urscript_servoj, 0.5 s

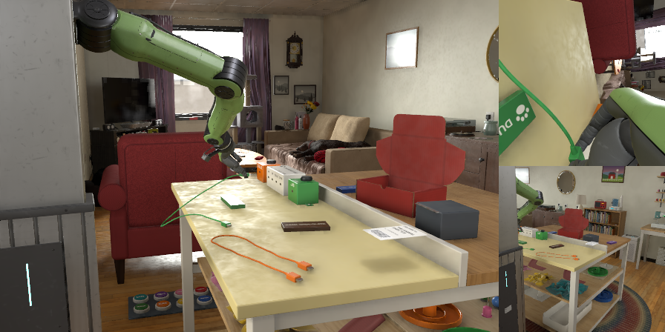R joints -31 68 89 -35 33, 358 -637 100, -4 -68 -73, 100 0 -5, 5, tips 14 33 124, 16 60 126, 7 45 63, -10 43 56. Torso joints 801. Base. Camera -1112 -114 387, 92 -35 -17, -35 -94 -1
servoj([-0.5497, 1.1785, 1.5527, -0.6105, 0.5801])
rq_move(243)
set_thumb([0.014, 0.033, 0.124])
set_index([0.016, 0.060, 0.126])
set_middle([0.007, 0.045, 0.063])
set_ring([-0.010, 0.043, 0.056])
set_torso([0.801])
set_base([0.000, 0.000, 0.0000])

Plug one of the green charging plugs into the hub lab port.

servoj([-0.4798, 1.1450, 1.4765, -0.4626, 0.4311])
rq_move(255)
set_thumb([0.016, 0.049, 0.119])
set_index([0.018, 0.043, 0.121])
set_middle([0.007, 0.045, 0.062])
set_base([0.000, 0.000, 0.0001])
